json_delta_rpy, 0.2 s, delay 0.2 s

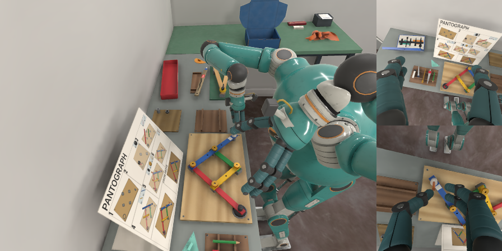R 294 -58 124, -4 6 -100, -16 99 7, 21, tips 0 -20 145, 12 19 147, -12 18 146. L 378 376 434, 68 -2 -74, 3 -100 6, 126, tips 0 75 145, 12 -74 147, -12 -74 147. Base. Camera 475 678 809, 2 -73 -68, -100 3 -6

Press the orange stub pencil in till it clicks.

{"right": {"position": {"x": -0.4, "y": 1.0, "z": -5.0}, "grip": 0.16}}
